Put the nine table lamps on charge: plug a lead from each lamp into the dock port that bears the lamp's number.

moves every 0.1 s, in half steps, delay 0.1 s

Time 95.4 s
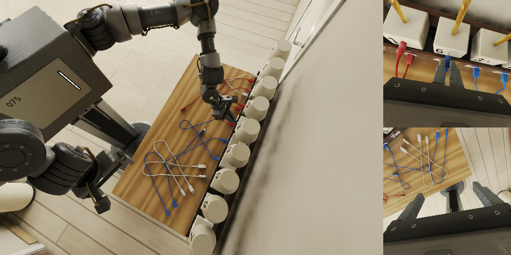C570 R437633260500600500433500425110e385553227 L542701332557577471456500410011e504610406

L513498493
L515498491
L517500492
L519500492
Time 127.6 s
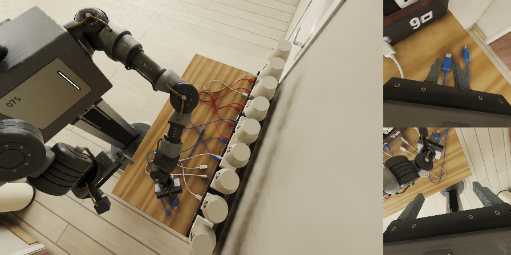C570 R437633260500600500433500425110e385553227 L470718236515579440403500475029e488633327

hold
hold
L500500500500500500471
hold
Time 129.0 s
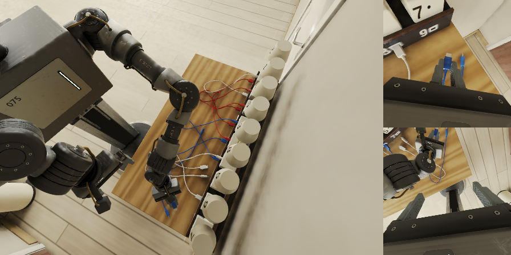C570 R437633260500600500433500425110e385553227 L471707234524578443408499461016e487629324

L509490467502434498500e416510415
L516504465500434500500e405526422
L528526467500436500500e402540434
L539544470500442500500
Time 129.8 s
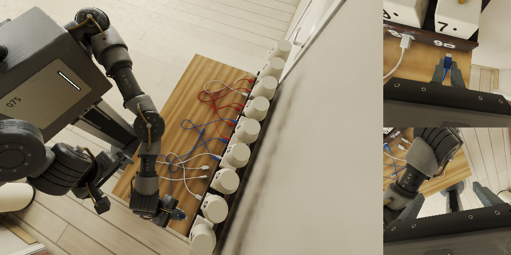C570 R437633259500600500433500425110e385553228 L481712223555579473455500411016e458636300

hold
hold
hold
L502500498
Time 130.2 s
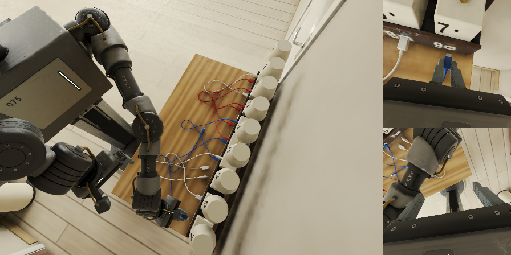C570 R437633260500600500433500425110e385553227 L482714223555579473455500411016e457636300

L506500499500498500500
L508498497
L511498495
L511498495
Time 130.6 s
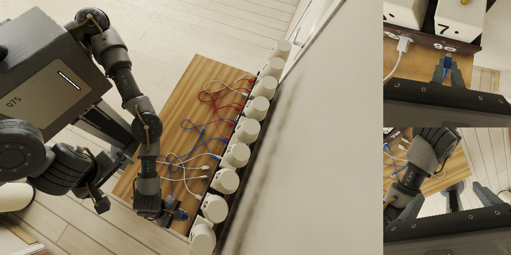C570 R437633260500600500433500425110e385553227 L483714222555579473456500410016e456636300

L511500495
L509500495
L509500495
L509498495
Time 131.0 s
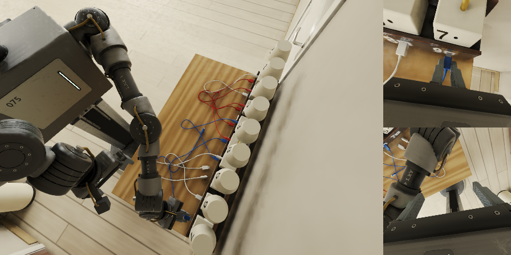C570 R437633260500600500433500425110e385553227 L485714221555579473456500410016e455636299

L511498495
L513498493
L515498493
L517498492
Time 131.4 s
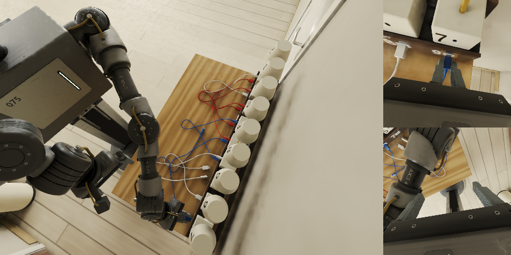C570 R436633260500600500433500425110e385553227 L486714221555579474456500410016e454636298

L519498492
L517498494
L515498493
hold
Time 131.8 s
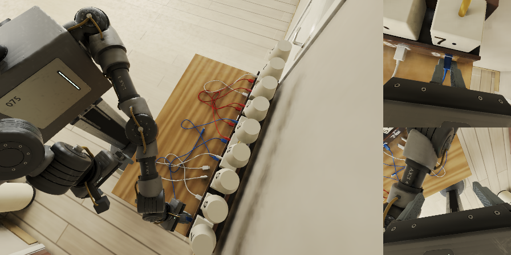C570 R436633260500600500433500425110e385553227 L487714220554580474456501410016e453635297

hold
L508498497
L502500498496500496515
L502500498496500496511
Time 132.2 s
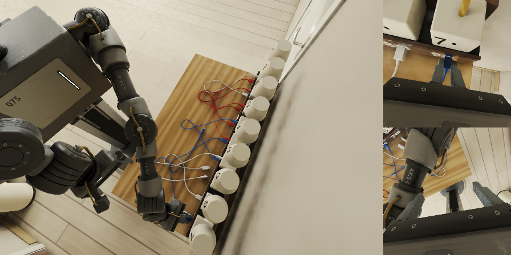C570 R436633260500600500433500425110e385553227 L487714220554580474456500410016e453635297

hold
L500500500
L496496504500500500500
L487482509
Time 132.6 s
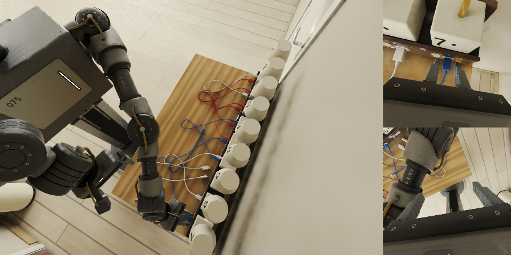C570 R437633260500600500433500425110e385553227 L488714220556578473456500410031e454636298

L476464518500498500500
L468442541500490500500
L466428559500484500500e538496522
L479444544500486500500e522522522
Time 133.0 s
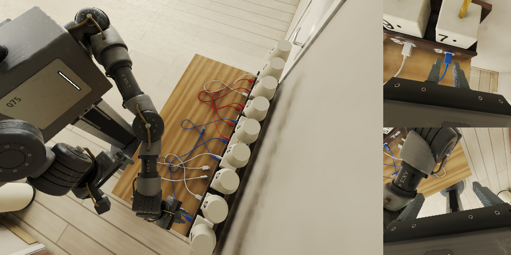C570 R437633260500600500433500425110e385553227 L483708224556579474458500409027e459633300

Le504544521
Le496552520
Le494552521
L500502500500500498500e494552523
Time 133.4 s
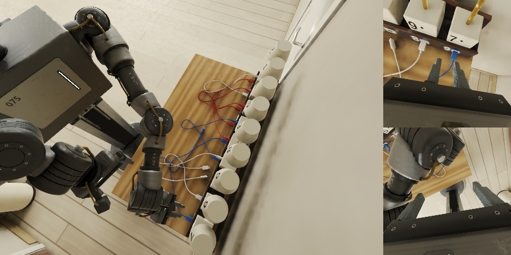C570 R437633260500600500433500425110e385553227 L481700229557579477464500407027e462640305

L500500502e493552525
Le493552525
Le493548525
Le493544525
